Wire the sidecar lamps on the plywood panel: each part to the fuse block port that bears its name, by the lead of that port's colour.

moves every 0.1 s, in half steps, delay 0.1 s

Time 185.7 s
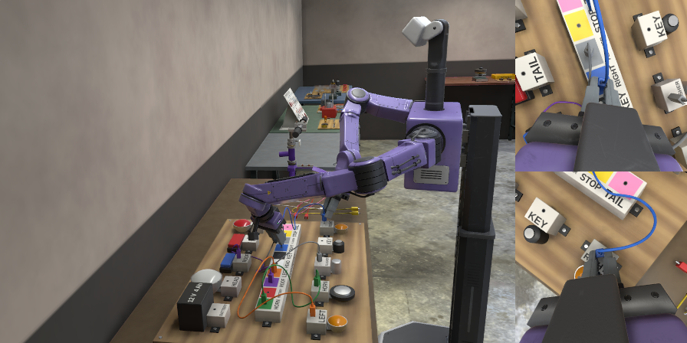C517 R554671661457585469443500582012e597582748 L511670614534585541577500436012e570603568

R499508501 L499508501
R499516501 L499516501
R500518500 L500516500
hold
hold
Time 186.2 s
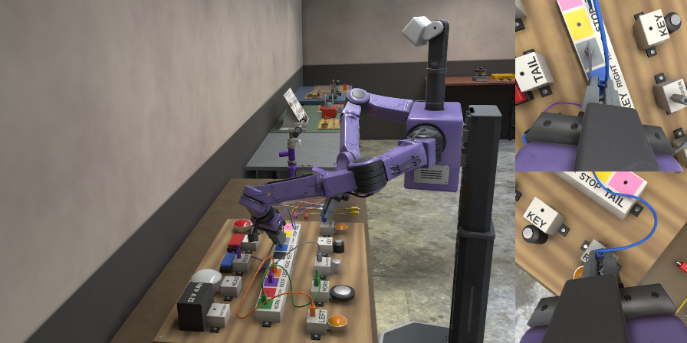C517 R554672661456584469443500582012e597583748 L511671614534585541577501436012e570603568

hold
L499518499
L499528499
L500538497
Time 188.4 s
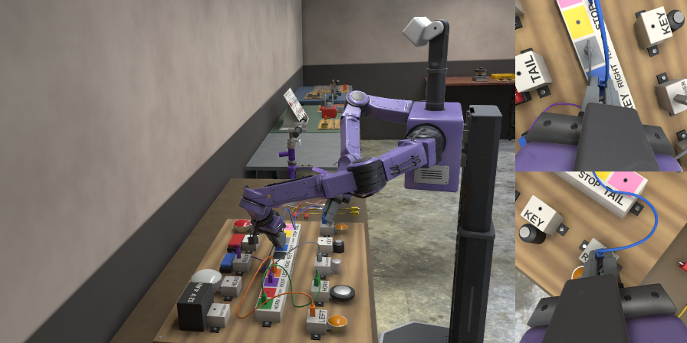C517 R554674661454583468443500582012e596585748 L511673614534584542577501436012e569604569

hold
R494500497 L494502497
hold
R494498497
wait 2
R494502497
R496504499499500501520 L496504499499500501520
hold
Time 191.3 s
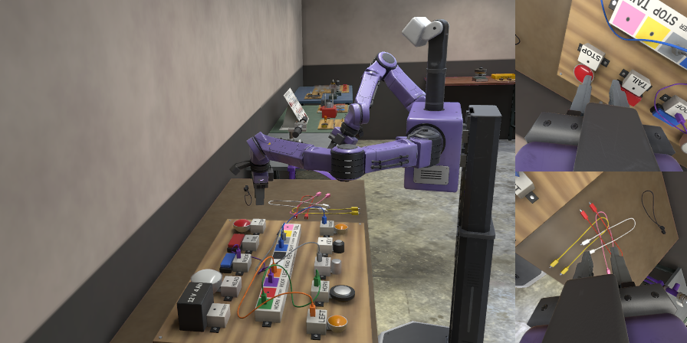C517 R565633717456589515429456554032e631550773 L494651660489596526499526404032e558598585

R530478627508506453540e550522561 L467514611497554554540
R532478626500504449540e548528560 L470514610497554554540
R532478626495504449540e542530552 L469512612497554554540
R530478627492504449523e540528545 L470514619495552553522
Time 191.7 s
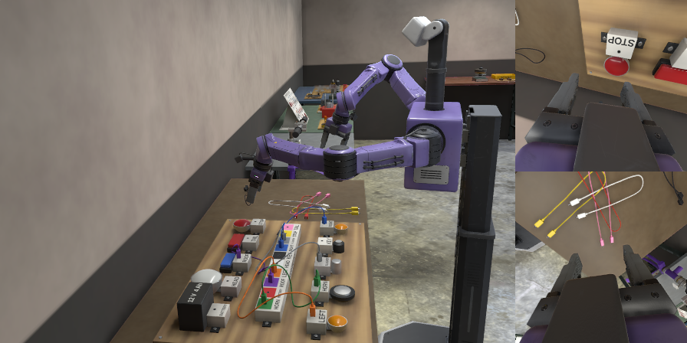C517 R571629739484597517420477555081e640555784 L489653680469590531460517410072e554601595

R529474629492506455500e537524536 L468514628497550551500
R528472633494510465500e538520529 L469518629498540541500
R525474630496516475500e541516526 L472518623500530530500
R521478611499520486500e536512519 L479514594499516518500
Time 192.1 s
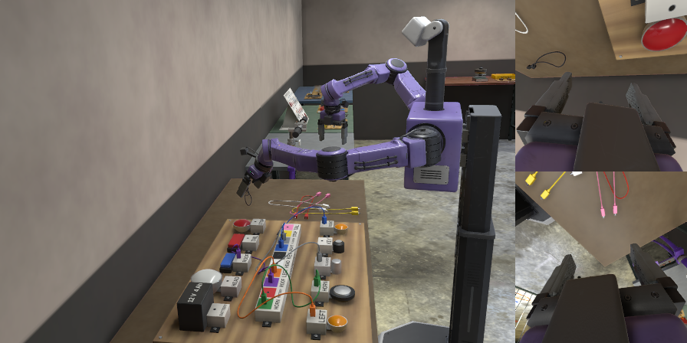C517 R575624762507599512420498560094e647559790 L483656702456580540435502424094e552605610

R514484583501518493500e528508514 L488508564
R508490548503512497500 L494504530
hold
R500498503503502500500
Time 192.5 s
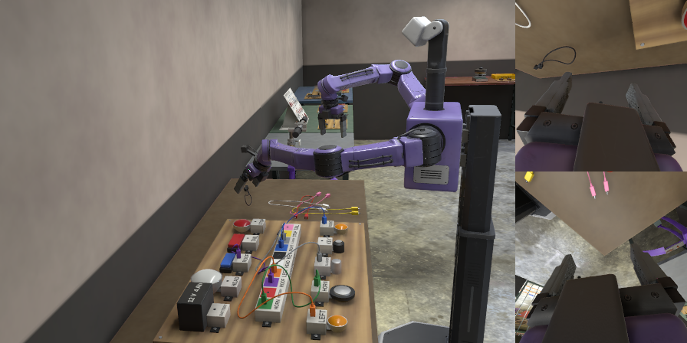C517 R578622773511599511425501567094e651560792 L481657711454579541433499426094e551606618

L499502499
hold
hold
hold
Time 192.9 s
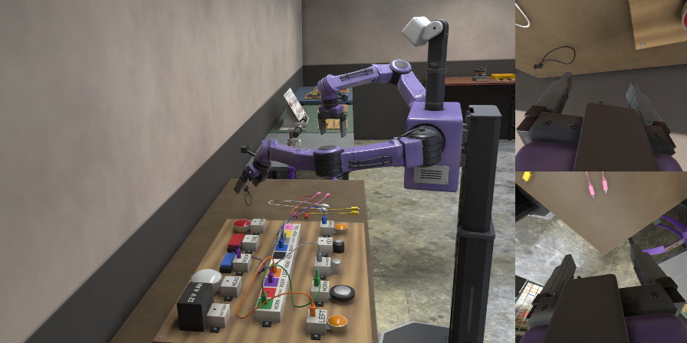C517 R577622773511599512426500567094e651560792 L481657711454578541433500426094e551606618

B500500494
B500500480
R501500501 L501500501500502500500 B500500461
R504502504 L503500506 B500500447
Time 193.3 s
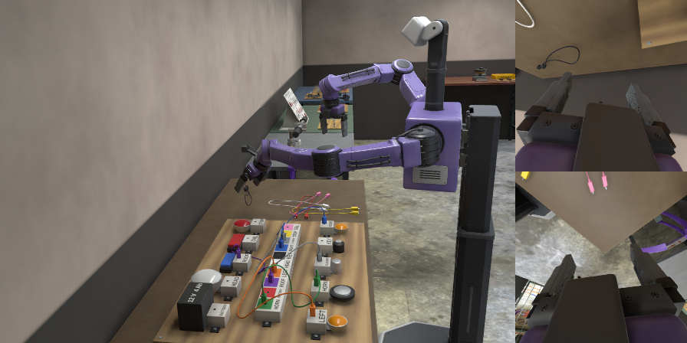C517 R582622776512599512429500570094e657560792 L483657719456578544429500429094e549607623

R506502505 B500500442
B500500448
B500500463
B501500484
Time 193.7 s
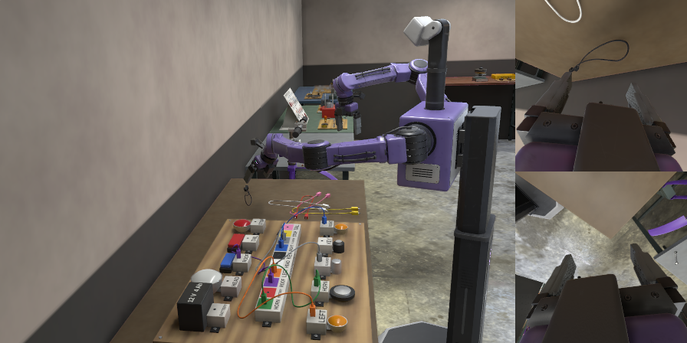C517 R600622788513599510440500580094e675560792 L493657746463579550419499441094e544607640

R494498495 L495500493 B510500498
B525500503
B541500501
B552500500
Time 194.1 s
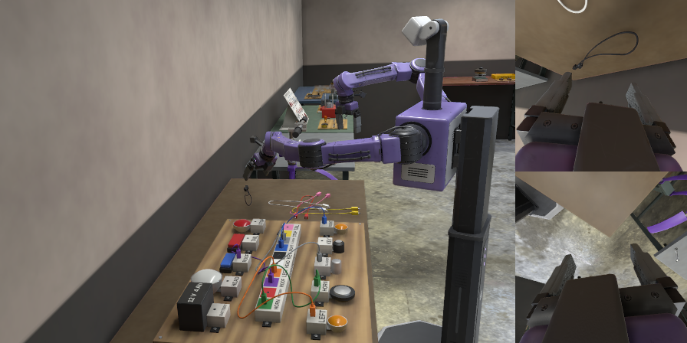C517 R593621791512599510440499580094e668560796 L487656749463578550419499441094e536606644

B558500500
B556500500
B548500500
B534500500
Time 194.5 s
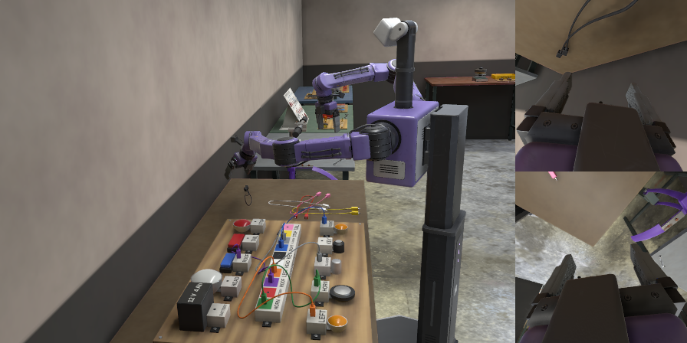C517 R573622804513599510440500580094e649560808 L466658762463579550419500441094e517607656

B517500500
B504500492
B499500475
R508496497 L507494498 B499500456
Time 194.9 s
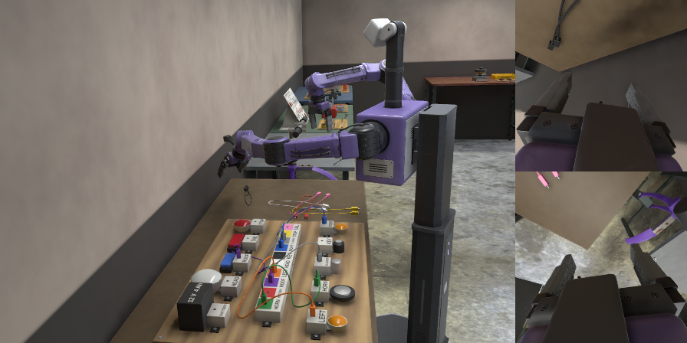C517 R572622806514599510442500581094e648560809 L465657767464578551418500443094e513607661

R504500504 L503500506 B500500447
B500500453
B500500469
R498498496
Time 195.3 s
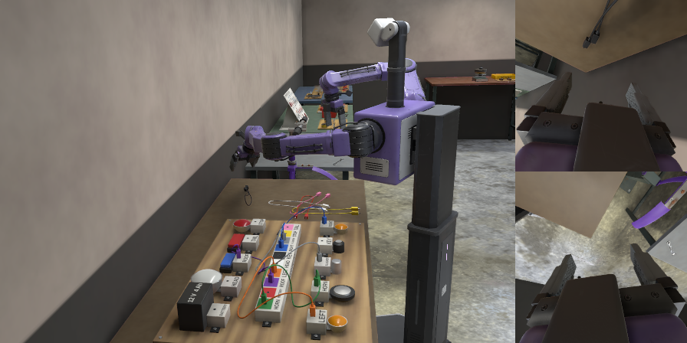C517 R589622814514599507453500588094e665560806 L477657789471579555411499454094e511607677

L495498490
R494498495
hold
hold
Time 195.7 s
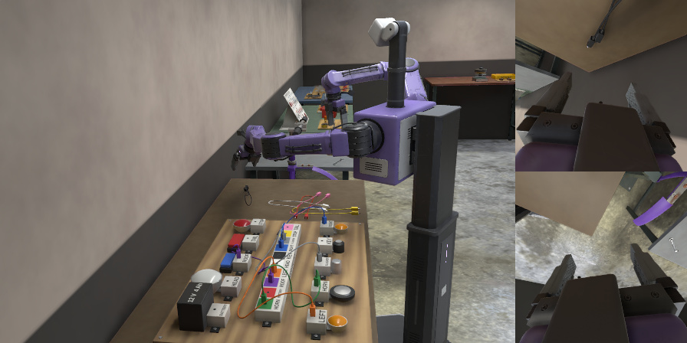C517 R588622813515599508453500588094e664560806 L477657788471578555411500454094e511607676

hold
hold
hold
hold
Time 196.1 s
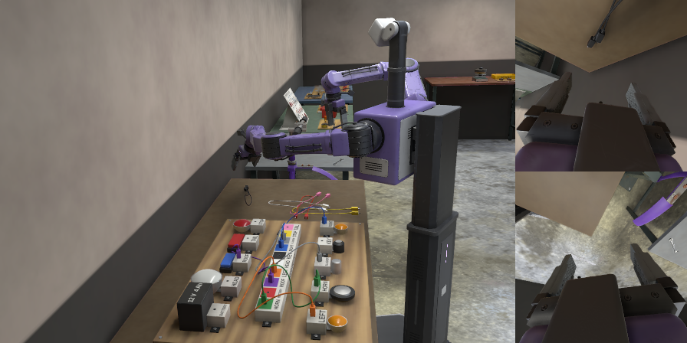C517 R589622813514599508453500588094e664560806 L477657788471578555411500454094e511607676

hold
hold
hold
L500510508501500501460
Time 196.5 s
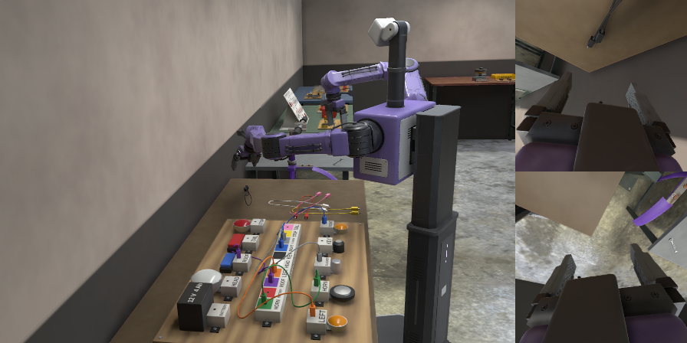C517 R589622813514599508453500588094e664560806 L477657788471578555411500454094e511607676

L502526521504500501460
L504552544516498506460
L504572561526498513468
L506588570532498515500e533564541
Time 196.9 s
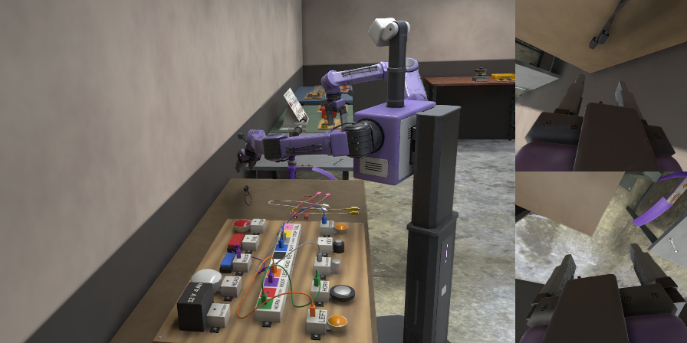C517 R589622813514599508453500588094e664560806 L477665795468573560412500453032e513611681

L507596566529500516500e543570547
L505592545520500510500e545564543
L505580524
L502554507
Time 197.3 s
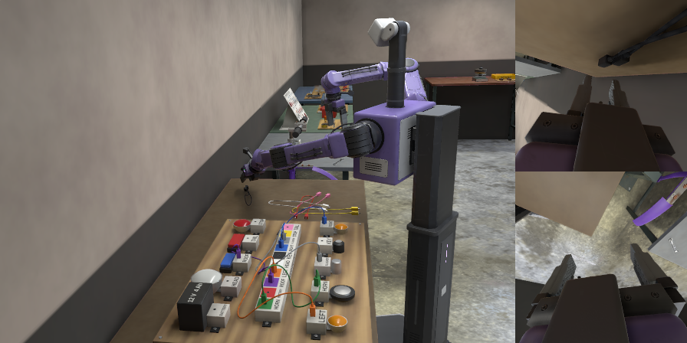C517 R588622814514599508453500588094e664559806 L478681804463562569412500453032e521621689

L501532501
L499512499
hold
hold
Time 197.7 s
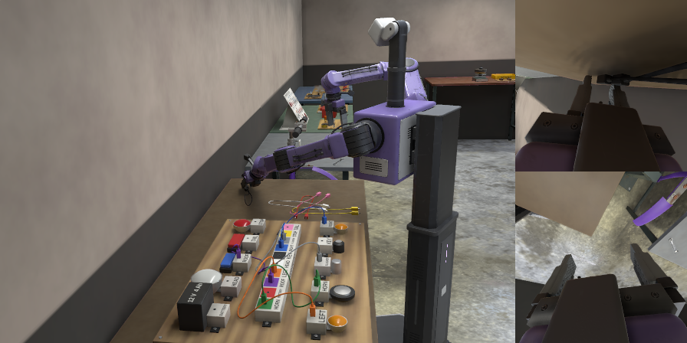C517 R589622813514599508453500588094e664559806 L478685804463562570412500453032e522623690

hold
hold
L500500500500500500468
hold
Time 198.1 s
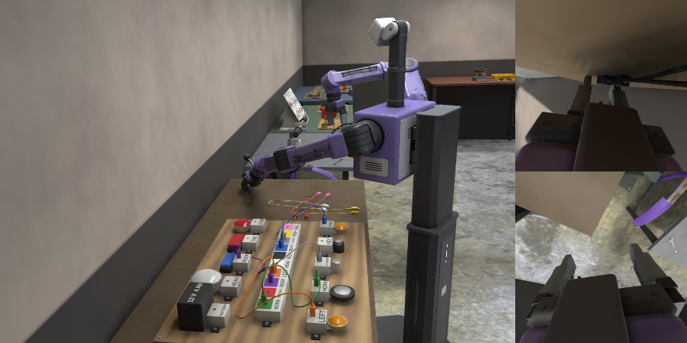C517 R589622813514599508453500588094e664559806 L478685804463562570412500453020e522623690

hold
hold
hold
hold
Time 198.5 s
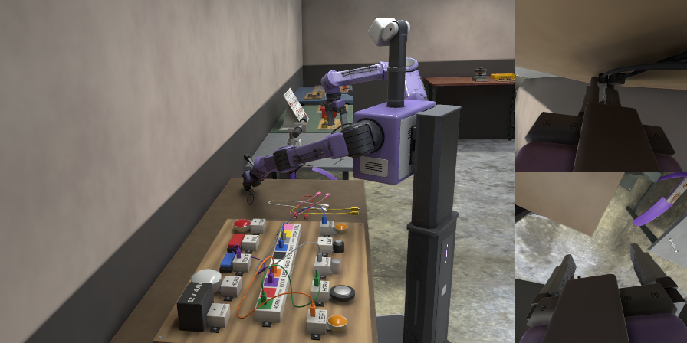C517 R589622813514599508453500588094e664559806 L478685804463562570412500453012e522623690

L516498501500494500500
L531498501500490500500
L545498503500486500500
L543502504500486500500
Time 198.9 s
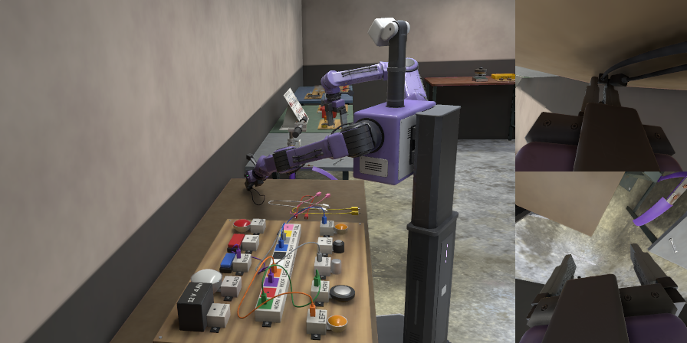C517 R588622813514599508453500588094e664559806 L482685804460561568414500449012e522624689

L531506501
L513502501500494500512
hold
hold
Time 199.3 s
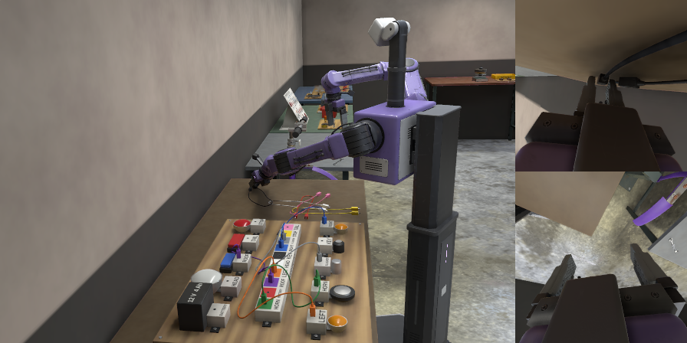C517 R589622813514599508453500588094e664559806 L486685804457562566417500445024e523625689

L500500500
L501500499
L504500496
L507498490
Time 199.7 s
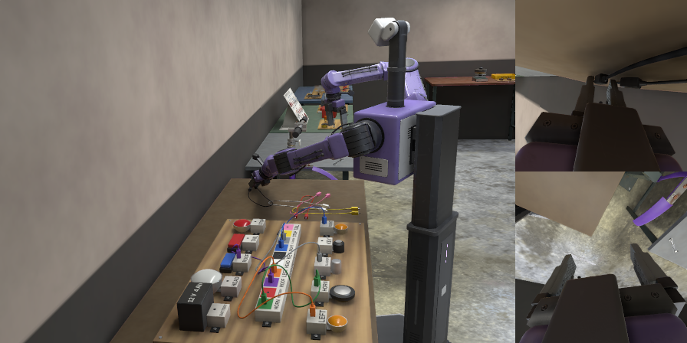C517 R589622813514599508453500588094e664559806 L487685804456562566417500445024e523625689

L508500485e491508481
L509500484
L508502488
hold
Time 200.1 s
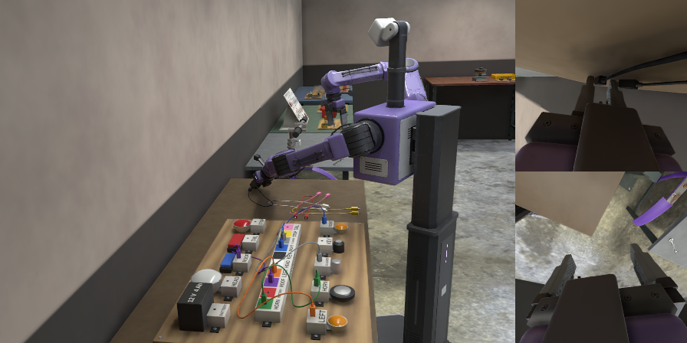C517 R589622813514599508453500588094e664560806 L488685802456562566417500445024e521626686

hold
hold
L503500500500516500506
L504500498501532499500
L504500496501542499500
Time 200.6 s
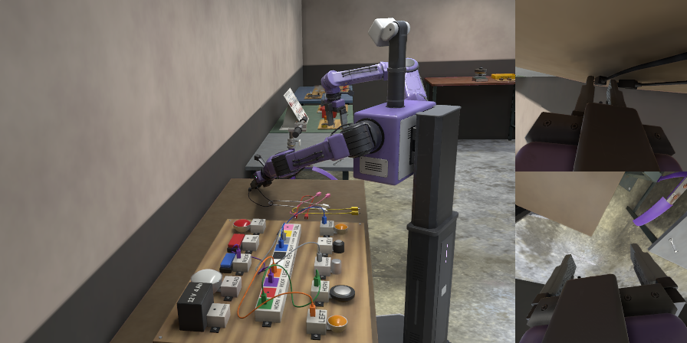C517 R589622813514599508453500588094e664560806 L489685802460562568414500449030e519625685

L505500494501542499500e480468487
L504498496500530500500
hold
hold
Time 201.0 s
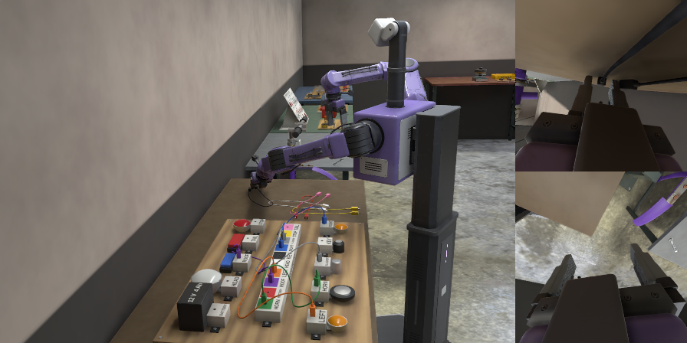C517 R588622813514599508453500588094e664560806 L489686801476561575405501469030e517620683

hold
hold
L500500500500500500470
hold
